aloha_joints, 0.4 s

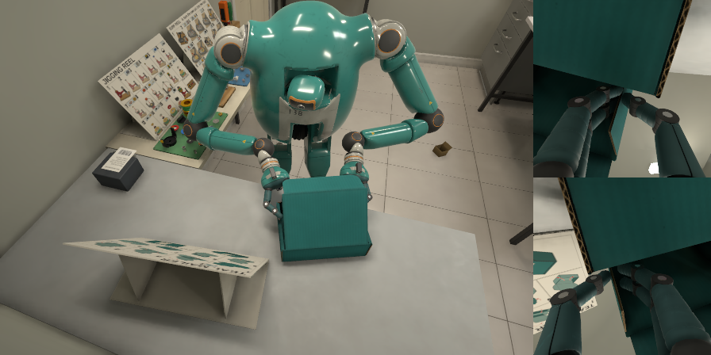R joints 15 36 -46 126 -35 -51 -14, 451 -98 883, 94 26 -22, -22 96 18, 9, tips 0 -24 145, 12 2 146, -12 3 145. L joints 28 42 -62 126 -40 -68 2, 450 105 884, 96 -16 -21, 12 98 -19, 0, tips 0 7 144, 12 -7 147, -12 -7 146. Torso joints 479. Base. Camera 894 -148 1580, -64 -1 -77, 4 100 -4
[0.486, 0.738, -1.078, 2.206, -0.698, -1.194, 0.027, 0.00, 0.000, 0.007, 0.144, 0.012, -0.007, 0.147, -0.012, -0.007, 0.146, 0.264, 0.631, -0.808, 2.201, -0.616, -0.887, -0.252, 0.07, 0.000, -0.024, 0.145, 0.012, 0.002, 0.146, -0.012, 0.003, 0.145, 0.479, 0.000, 0.000, 0.000]

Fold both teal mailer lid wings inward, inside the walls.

[0.493, 0.737, -1.075, 2.203, -0.680, -1.199, 0.018, 0.00, 0.000, -0.010, 0.135, 0.012, 0.011, 0.137, -0.012, 0.008, 0.139, 0.148, 0.796, -0.765, 2.351, -0.612, -0.831, -0.210, 0.48, 0.000, -0.042, 0.145, 0.012, 0.032, 0.147, -0.012, 0.032, 0.147, 0.478, 0.000, 0.000, 0.000]
